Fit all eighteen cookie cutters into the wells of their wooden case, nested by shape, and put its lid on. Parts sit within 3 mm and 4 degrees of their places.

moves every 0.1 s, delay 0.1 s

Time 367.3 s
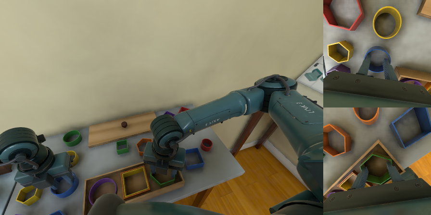C541 R503620301499600501598501481054e574555324 L423622292500600500594500533035e373546239

R500504500500500500490 L500503500500500500515
R500502500500500500490 L500503500e501499502
R500501500500500500490 L500503500e501496503
R500500500 Le501498502
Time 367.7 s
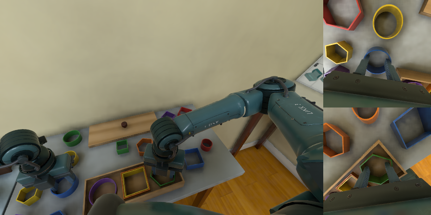C541 R503622301499600501598501481043e574556324 L423623292500600500594500533044e373546240

hold
L500501500
hold
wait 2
R500494500 L500497500
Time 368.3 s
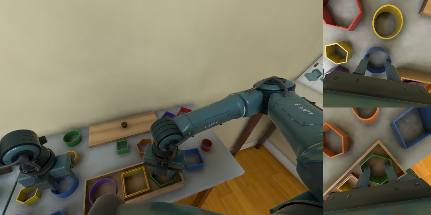C541 R503622301499600501598501481041e574556324 L423623292500600500594500533045e373546240

R500488500 L500491500
R501481500 L500483500
R502477501500499500487 L501477500
R507479504500497500500 L504475499
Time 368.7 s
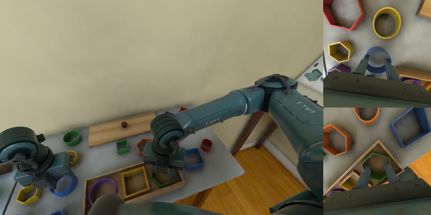C541 R504616301499600501598501481040e575553325 L423619292500600500594500533045e373544239

R514483507500494500500 L510476498500499500500
R524491512500491499500 L522482495499498500500
R531497517500488499500 L534488493499497500500
R536500520499486499500 L546495490500497500500
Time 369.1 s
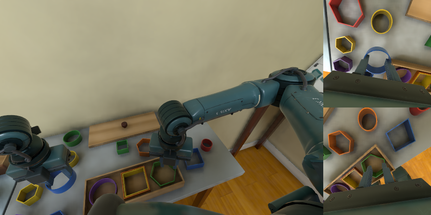C541 R511610305500600501600501491028e586548322 L429610291500600500594500535045e374542244

R538501520499485500500 L553499488500497500500
R535502518500486500500 L551501489500497500500e524503540
R530505516500488500500 L545502491500497500500e525502537
R521507512500491500500 L531503494500497500500
